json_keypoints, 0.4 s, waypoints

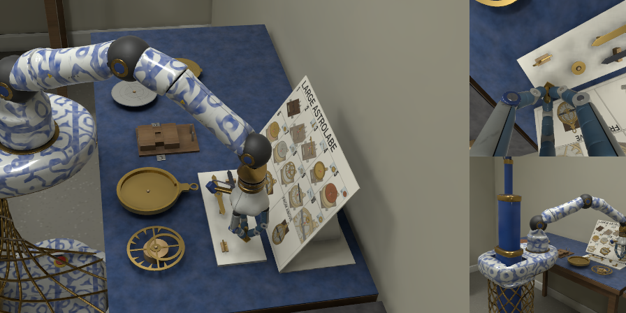R 563 -334 75, 0 -1 -100, 83 55 -1, 6, tips 0 -12 146, 9 5 146, -9 5 146. Base. Camera 265 -1357 1266, 18 72 -67, 98 -19 6
{"arm": {"points": [562.6, -332.4, 195.0, 552.2, -340.9, 75.0, 573.4, -326.7, 74.9], "thumb": [0.0, -11.8, 146.3], "index": [9.1, 5.3, 146.5], "middle": [-8.7, 4.9, 146.4]}, "base": [0.0, 0.0, 0.000]}

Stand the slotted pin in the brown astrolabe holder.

{"arm": {"points": [510.9, -200.5, 197.1, 501.8, -204.5, 77.1, 520.3, -196.8, 77.1], "thumb": [0.0, -6.2, 143.6], "index": [1.9, 0.7, 142.0], "middle": [-1.5, 0.4, 142.0]}}
